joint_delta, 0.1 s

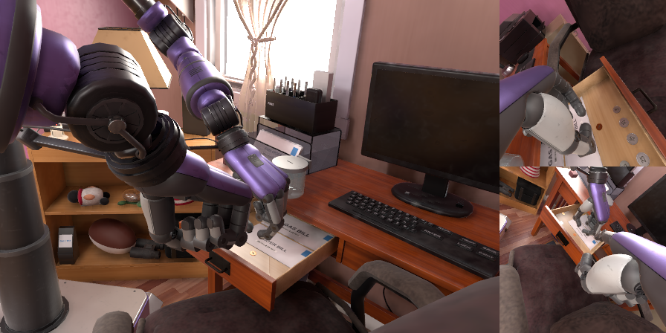R joints 51 60 -78 97 86 -41 -44, 658 -401 228, 5 -10 -99, 34 94 -8, 0, tips 57 136 165, 47 251 169, 9 70 112, -17 66 103, -39 66 96. L joints 44 14 -82 70 20 -39 43, 743 -17 62, 4 0 -100, -84 55 -3, 6, tips 29 -58 196, 32 -106 198, 10 -76 130, -18 -70 116, -38 -69 104. Torso joints 696. Camera 792 -865 622, -8 92 -39, 99 11 4

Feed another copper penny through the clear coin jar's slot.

R500499500499501499499501t500500500i500500500m500500500r500500500l500500500 L492500507494493517507499t500500500i500500500m500500500r500500499l500500499
